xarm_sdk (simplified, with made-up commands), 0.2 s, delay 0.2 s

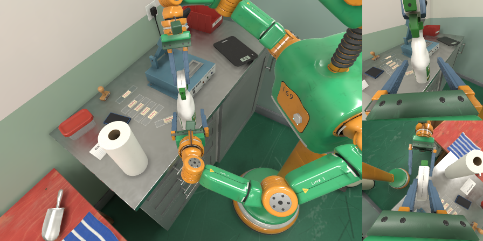R 403 -177 296, 9 48 -87, 98 -18 1, 26. L 404 -125 190, -18 -95 -26, -98 18 0, 80. Camera 460 300 746, -4 -59 -81, -97 23 -12
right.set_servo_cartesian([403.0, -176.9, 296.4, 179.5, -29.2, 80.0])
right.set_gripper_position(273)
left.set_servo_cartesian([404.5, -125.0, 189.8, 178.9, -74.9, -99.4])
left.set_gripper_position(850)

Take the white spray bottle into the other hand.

right.set_servo_cartesian([402.2, -177.9, 299.2, 179.5, -29.3, 80.1])
right.set_gripper_position(2)
left.set_servo_cartesian([404.0, -172.0, 166.7, 178.9, -75.6, -99.4])
